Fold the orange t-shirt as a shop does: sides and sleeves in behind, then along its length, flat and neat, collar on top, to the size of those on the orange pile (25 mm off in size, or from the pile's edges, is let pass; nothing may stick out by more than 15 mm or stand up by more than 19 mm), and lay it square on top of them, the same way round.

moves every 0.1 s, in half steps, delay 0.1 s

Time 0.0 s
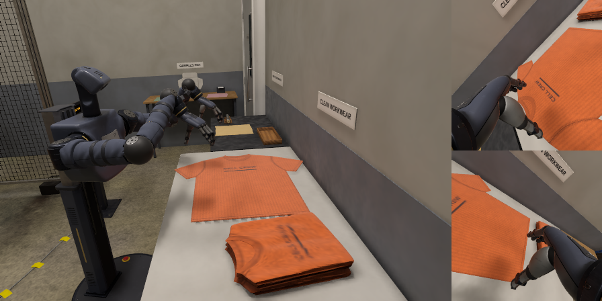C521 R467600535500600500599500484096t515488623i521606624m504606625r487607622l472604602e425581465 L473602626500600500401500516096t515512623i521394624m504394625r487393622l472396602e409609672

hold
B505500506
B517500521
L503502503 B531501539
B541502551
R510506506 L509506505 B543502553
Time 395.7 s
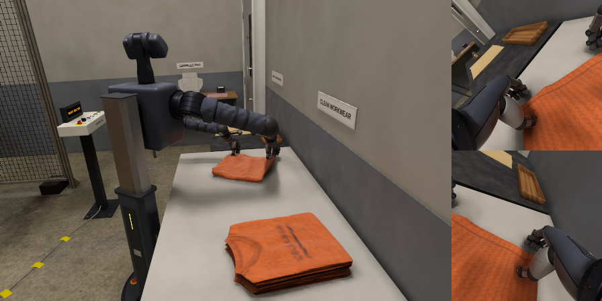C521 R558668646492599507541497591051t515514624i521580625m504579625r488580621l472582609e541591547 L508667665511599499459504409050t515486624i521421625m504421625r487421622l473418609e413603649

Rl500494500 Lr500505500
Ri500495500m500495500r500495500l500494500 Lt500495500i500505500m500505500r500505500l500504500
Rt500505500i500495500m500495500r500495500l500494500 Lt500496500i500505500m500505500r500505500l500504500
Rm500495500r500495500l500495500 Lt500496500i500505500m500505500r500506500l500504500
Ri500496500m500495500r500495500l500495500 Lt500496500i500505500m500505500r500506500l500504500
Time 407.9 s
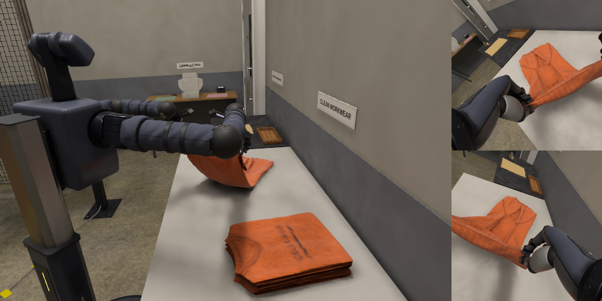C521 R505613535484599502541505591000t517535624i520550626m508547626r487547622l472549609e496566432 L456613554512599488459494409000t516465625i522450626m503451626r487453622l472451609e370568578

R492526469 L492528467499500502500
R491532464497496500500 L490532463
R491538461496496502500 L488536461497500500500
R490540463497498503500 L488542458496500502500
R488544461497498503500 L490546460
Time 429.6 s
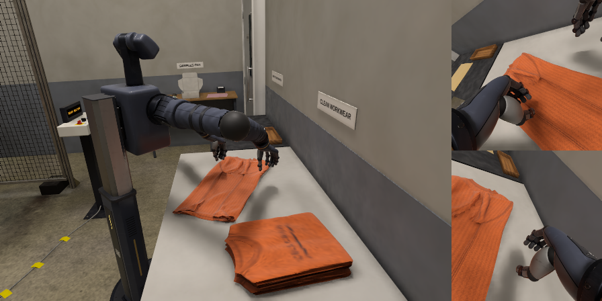C521 R538640553493600505563500578050t514514624i521579626m504579626r488579622l473582610e505564459 L486640584502599484422492438020t515471624i521436625m504435625r487435622l473433610e423600645

R515506563 L512500547504524501500e475476542
R514506564 L511500549504524501500e476472540
R515506565502498501500 L511500549503524500500
R517508567 L513502550504524498500
R517508570 L513500553504526498500
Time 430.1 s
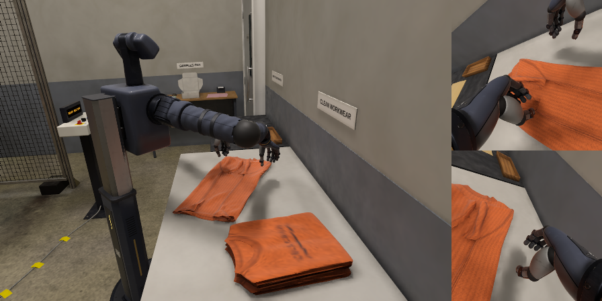C521 R543642571492600506562501578051t514514624i521579626m504579626r488580622l473582610e514575473 L489640597498599488410493457020t515471624i521436625m504435625r487435622l473433610e416594656

R516506571 L513500553504526498500
R517506570 L513500553504526498500
R516508568501500498500 L513502550504526498500
R516506568 L513502550504526498500
R516506568 L513500550503524497500
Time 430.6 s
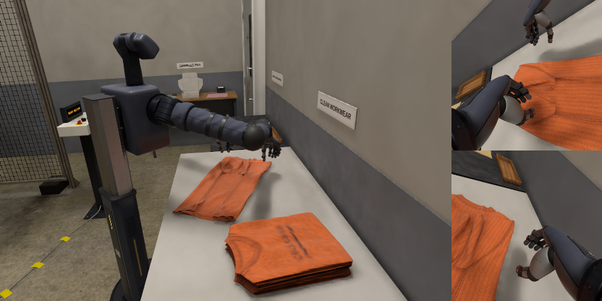C521 R548644590492599506562501578051t514514624i521579626m504579626r488580622l473582610e520584490 L493640612497600493402496480020t515471624i521436625m504435625r487435622l473433610e408590664

R517508567 L513500550503524497500e482478519
R515508565e510510566 L513500550504524498500
R515506563 L512500547503522497500
R515504560 L509500545503522497500
R512506557 L509500542503522497500
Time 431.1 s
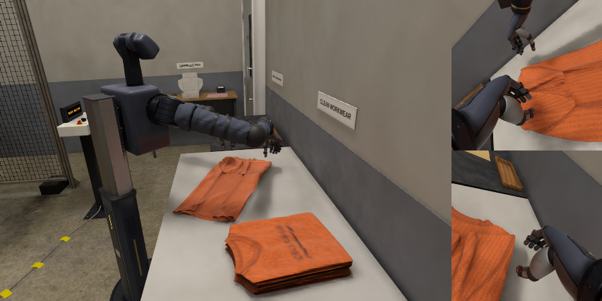C521 R552646609492600506562500579051t514514624i521579626m504579626r488580622l473582610e523588509 L496640626498600497400498503020t515471624i521436625m504435625r487435622l473433610e403585668

R510506553 L509500539501520498500
R511506549 L509500536501518498500
R512504544 L508500533503516497500
R509504539 L507500529503514497500
R507504532 L505500525501512498500
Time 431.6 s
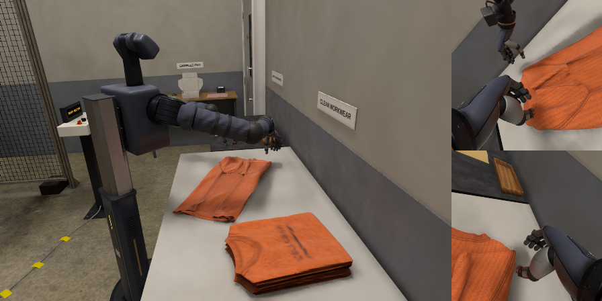C521 R556647623492599506562500578051t514514624i521579626m504579626r488580622l473582610e522590524 L499641637500600499402500522020t515471624i521436625m504435625r487435622l473433610e401583670

R503502518 L504500514
R500498506502498501500 L500500503500502500500
R501498498
R503498497501500498500
L500500500
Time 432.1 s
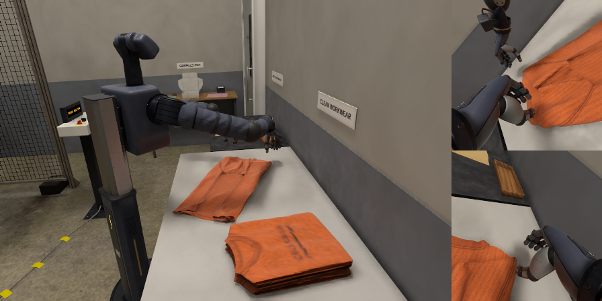C521 R556648628491599506561500579051t514514624i521579626m504579626r488580622l473582610e522590529 L500641640500600500404500528020t515471624i521436625m504435625r487435622l473433610e401583670

hold
hold
hold
R494512500497500500500
R489524504494500498500
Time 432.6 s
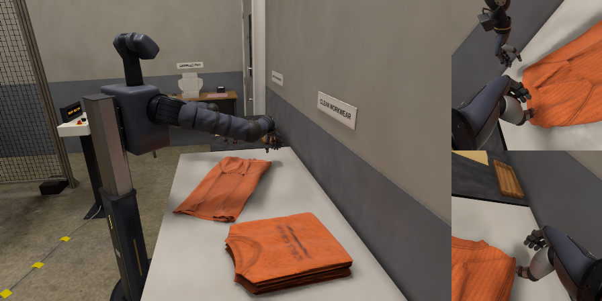C521 R557648628492599507561500579051t514514624i521579626m504579626r488580622l473582610e522590529 L500641640500600500404500527020t515471624i521436625m504435625r487435622l473433610e401583670

R486534504493500496500
R489542504495500496500
R492546504497500497500
R497544500
R497538500
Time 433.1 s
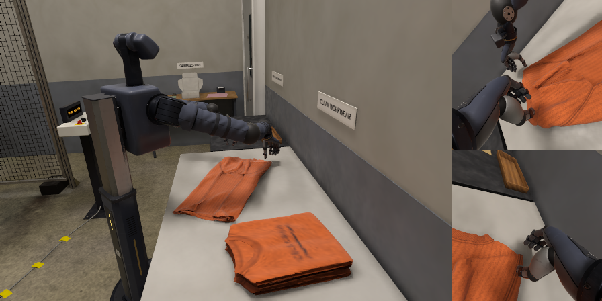C521 R554658628494600502561502579051t514514624i521579626m504579626r488580622l473582610e520593532 L500641640500600500404500527020t515471624i521436625m504435625r487435622l473433610e401583670

R498530499
R500516500
R500504500
hold
hold
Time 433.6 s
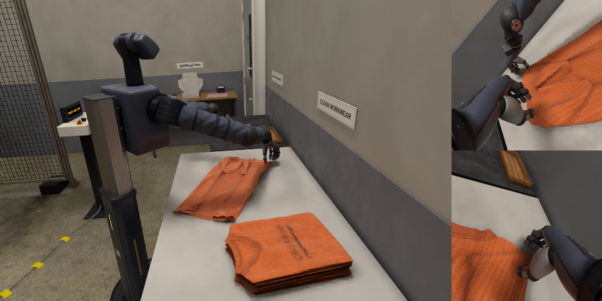C521 R554664628495600502561502579051t514514624i521579626m504579626r488580622l473582610e518596534 L500641640500600500404500527020t515471624i521436625m504435625r487435622l473433610e401583670

hold
R500504500
R500510500
R500512500
R501510498
R500510500
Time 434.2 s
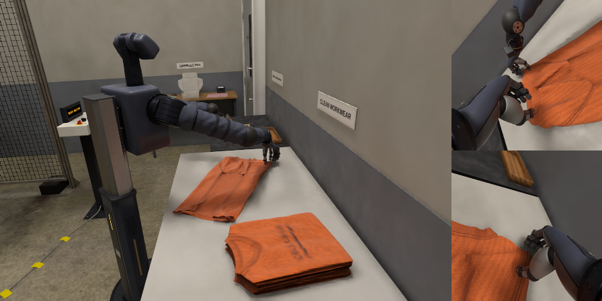C521 R554666628495600502561502579051t514514624i521579626m504579626r488580622l473582610e518597534 L500641640500600500404500527020t515471624i521436625m504435625r487435622l473433610e401583670

R498510499
R498508499
R501508498
R500508500
R500508500
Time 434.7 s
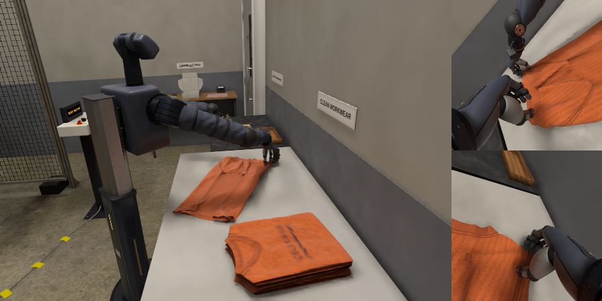C521 R554668628495600502561502579051t515514624i521579626m504579626r488580622l473582610e517598535 L500640640500600500404500527020t515471624i521436625m504435625r487435622l473433610e401583670

R500500500t501501501 B500500500
hold
hold
hold
Rt501501500
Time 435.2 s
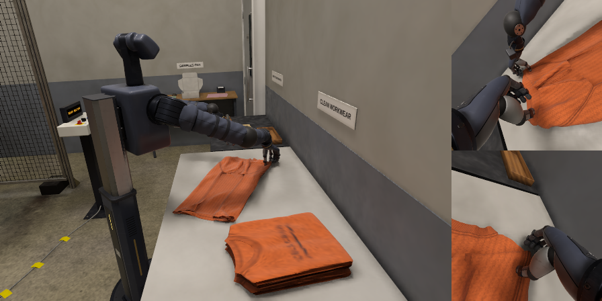C521 R554668628494600502561502579051t515514625i521579626m504579626r488580622l473582610e517598535 L500641640500600500404500527020t515471624i521436625m504435625r487435622l473433610e401583670

hold
hold
R500504500
hold
Rt501501499
R500506500
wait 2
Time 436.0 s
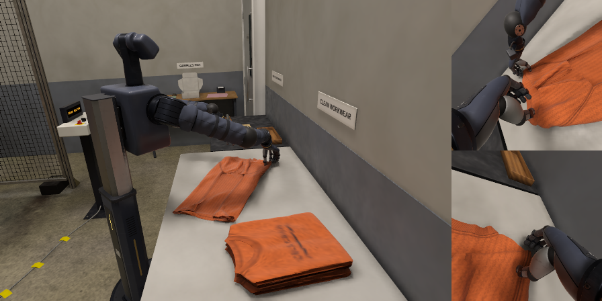C521 R554668628494600502561502579050t515514624i521579626m504579625r488580622l473582610e517598535 L500640640500600500404500527020t515471624i521436625m504435625r487435622l473433610e401583670

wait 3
Rt501505501i500495500m500495500r500495500l500497499
Rt500505501
Ri500495500m500495500r500494500l499497500
R500504500t500505500i500494500m500495500r500494500l499495500
Rt500505500i500494500m500495500r500494500l500494500
Rt501505500i500494500m500495500r500494500
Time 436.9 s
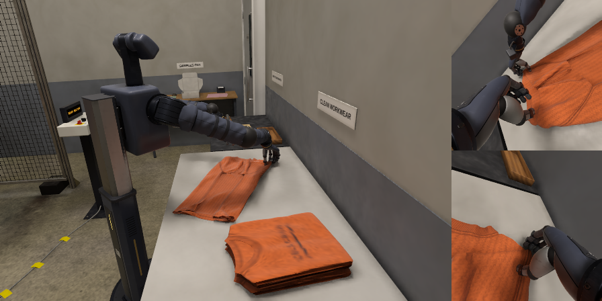C521 R554668628494600501561502579041t514517625i521572626m504572625r488572622l472576609e517598535 L500640640500600500404500527020t515471624i521436625m504435625r487435622l473433610e401583670

Rt501506500i500494500m500495500r500494500l500495500
Rt500506500i500494500m500495500r500494500l500495500
Rt500507500i500494500m500495500r500494500l500495500
Rt500508500i500494500m500494500r500494500l500495500
Rt500508500i500494500m500494500r500494500l500495500
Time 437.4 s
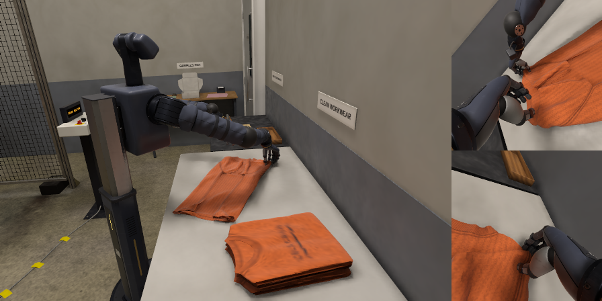C521 R554668628494600501561502579029t515520625i521563626m504565626r488563622l473568609e517598535 L500640640500600500404500527020t515471624i521436625m504435625r487435622l473433610e401583670

Rt501509499i500494500m500494500r500494500l500495500
Rt501510499i500493500m500494500r500494499l500495500
Rt501510499i500493499m500494499r500494499l500495500
Rt500504499i500492499m500494499r500494500l500495500
Ri500493498m500494499l500495500
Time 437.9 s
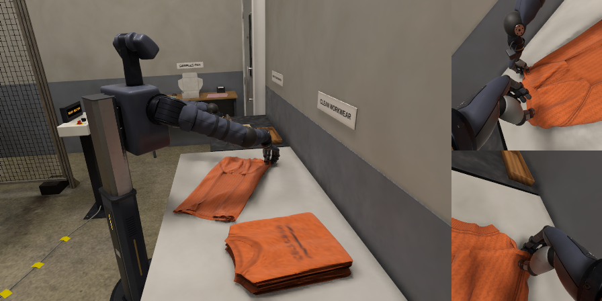C521 R554668628494600502561502579012t515528625i521554626m504556626r488553621l472560609e517598535 L500640640500600500404500527020t515471624i521436625m504435625r487435622l473433610e401583670

Ri500494498m500495500r500495500l500495500
Rm500495500r500496500l500495500
R501506498m500495500l500495500
Rt501509499i499499500m500499499l500494500
R501508498t502521494i498493497m500496497
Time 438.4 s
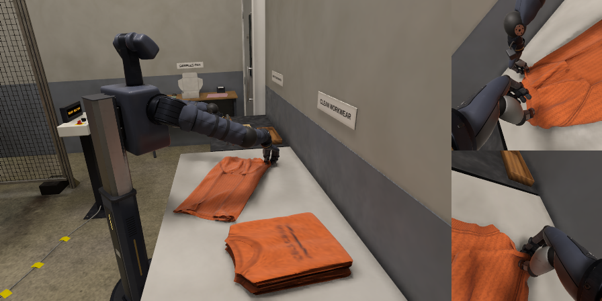C521 R554668628494600502561502579008t515527625i522549625m504550626r487548622l472553609e517598535 L500640640500600500404500527020t515471624i521436625m504435625r487435622l473433610e401583670

Rt503531489i498486494m501494496
Rt504531488i498484493m501492496
R501506498
Rt504529488
Rt503531487i497483492m500490495
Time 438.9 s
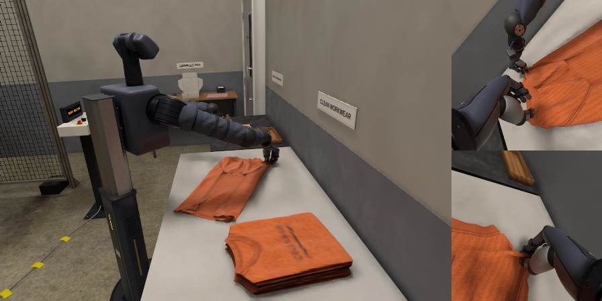C521 R554668628495600502561502579002t516533624i522548625m505550625r488547622l472549609e517598535 L500640640500600500404500527020t515471624i521436625m504435625r487435622l473433610e401583670

hold
R498508499m500489495
hold
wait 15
R503502497
R504494495
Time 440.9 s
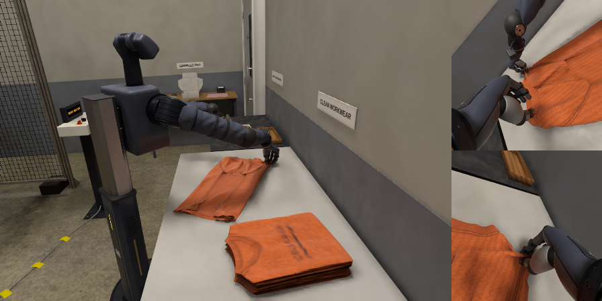C521 R554668628495600502561502579001t516533624i522548625m508549626r488547622l472549609e517598535 L500640640500600500404500527020t515471624i521436625m504435625r487435622l473433610e401583670

R508488494
R511484493
R514486493500502500500
R516492493
R519496490500502500500
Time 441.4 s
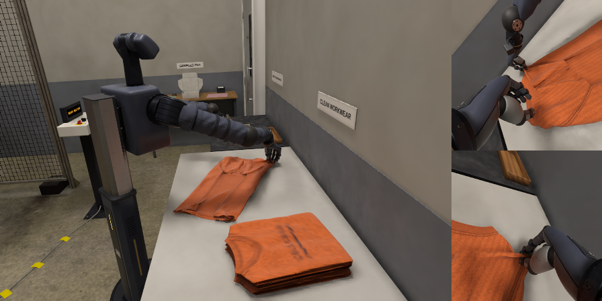C521 R557665626495600501562502578001t516533624i522547625m508549626r488547622l472549609e518596533 L500640640500600500404500527020t515471624i521436625m504435625r487435622l473433610e401583670

R522498487501504498500
R526500485501504498500
R524500487500504500500
R519498490500504500500
R515498492500504500500
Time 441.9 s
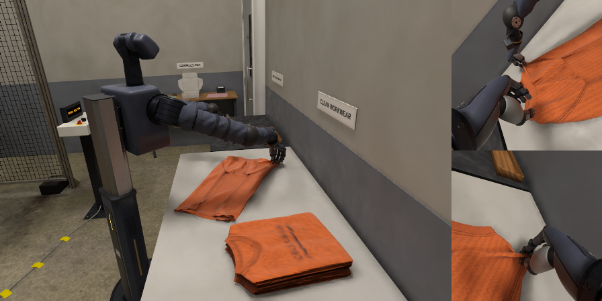C521 R563665623495600502565502576001t516533624i522547625m508549626r488547622l472549609e519595532 L500640640500600500404500527020t515471624i521436625m504435625r487435622l473433610e401583670

R510500495
hold
hold
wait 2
L507502495500502497500
L513506490498502493500
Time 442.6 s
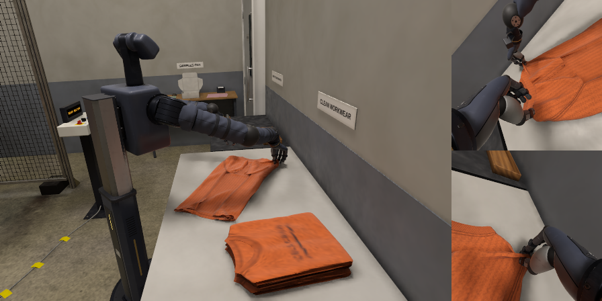C521 R565665622495600502566502575001t515533624i522547625m508549626r488547622l472549609e519595532 L500641640500600500404500528020t515471624i521436625m504435625r487435622l473433610e401583670

L517510489496504492500
L522512487498504490500
L526516485498504490500
L527520484496504489500
L528522482496504489500
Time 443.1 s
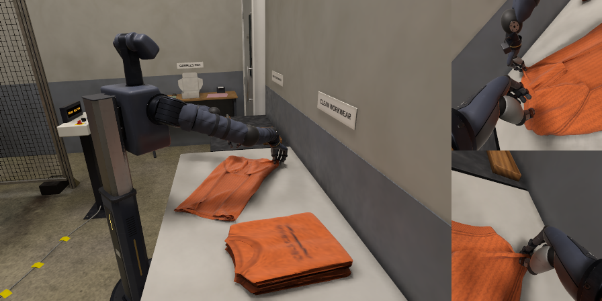C521 R565665622495600502566502575001t515533624i522547625m508549626r488547622l472549609e519595532 L506644636509600497405509531020t515471624i521436625m504435625r487435622l473433610e403587668

L530524483498504490500
L530528483498504493500
L528530482498502493500
L528530482
L529532485
